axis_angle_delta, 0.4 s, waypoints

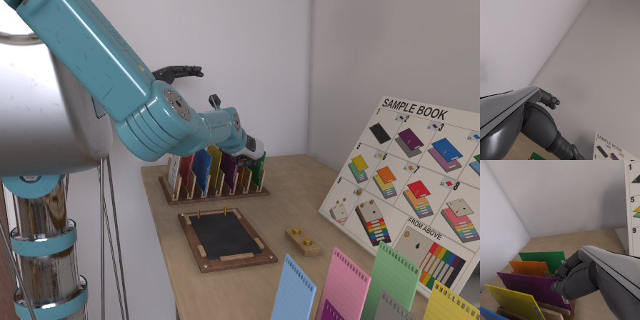R 448 113 100, -12 82 -56, 98 0 -21, 0, tips 15 42 124, 21 52 125, 4 53 125. L 347 293 286, 54 -84 -6, -80 -49 -34, 96, tips 15 12 123, 21 -106 124, 4 -106 125. Base. Camera 151 -943 384, 27 93 -25, 96 -28 -1

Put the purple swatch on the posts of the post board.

right position: 0.1 -2.4 1.2; thumb: 0.5 3.5 -2.0; index: -0.3 -2.4 -1.3; middle: 0.1 -1.2 -0.7
base: 0.0 0.0 0.0
